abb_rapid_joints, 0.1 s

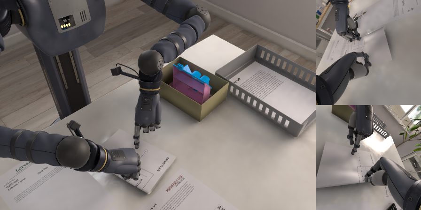R joints 52 38 -49 83 86 -70 -44, 581 -153 23, 2 5 -100, 28 96 5, 0, tips 12 41 125, 17 49 125, 7 44 68, -10 42 60, -22 40 54. L joints 66 25 -78 103 57 -71 26, 485 -11 20, -11 13 -99, -63 76 17, 0, tips 32 -78 95, 29 -110 121, 5 -40 64, -10 -38 59, -22 -37 55. Torso joints 576. Camera 995 -384 764, -54 45 -71, 66 75 -2
T_ROB_R: MoveAbsJ [52.3,37.7,-49.5,82.8,86.0,-69.7,-44.3], vmax, fine, tool0;
T_ROB_R: g_MoveTo 0.0;
T_ROB_R: Set_thumb [12.1,41.1,125.4];
T_ROB_R: Set_index [17.0,49.1,124.9];
T_ROB_R: Set_middle [6.6,44.4,67.5];
T_ROB_R: Set_ring [-10.1,41.6,59.9];
T_ROB_R: Set_little [-21.5,40.2,54.3];
T_ROB_L: MoveAbsJ [66.0,24.9,-78.2,103.3,57.2,-71.1,26.3], vmax, fine, tool0;
T_ROB_L: g_MoveTo 0.0;
T_ROB_L: Set_thumb [32.3,-78.2,94.6];
T_ROB_L: Set_index [28.8,-109.9,121.5];
T_ROB_L: Set_middle [5.4,-40.2,63.8];
T_ROB_L: Set_ring [-10.0,-38.0,58.7];
T_ROB_L: Set_little [-22.3,-37.4,54.7];
Set_torso [575.6];

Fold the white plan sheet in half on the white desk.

T_ROB_R: MoveAbsJ [50.6,42.2,-48.1,90.7,86.7,-70.3,-40.5], vmax, fine, tool0;
T_ROB_R: Set_thumb [15.9,53.8,121.7];
T_ROB_R: Set_index [18.7,39.4,121.5];
T_ROB_R: Set_middle [6.6,44.2,64.6];
T_ROB_R: Set_ring [-9.9,42.4,56.9];
T_ROB_R: Set_little [-20.8,40.6,53.1];
T_ROB_L: MoveAbsJ [66.1,24.7,-78.4,103.0,57.3,-71.4,26.3], vmax, fine, tool0;
T_ROB_L: Set_thumb [32.2,-78.2,94.6];
T_ROB_L: Set_index [28.4,-109.0,121.8];
T_ROB_L: Set_middle [5.3,-39.9,64.0];
T_ROB_L: Set_ring [-10.1,-37.9,58.2];
T_ROB_L: Set_little [-22.1,-37.4,54.6];
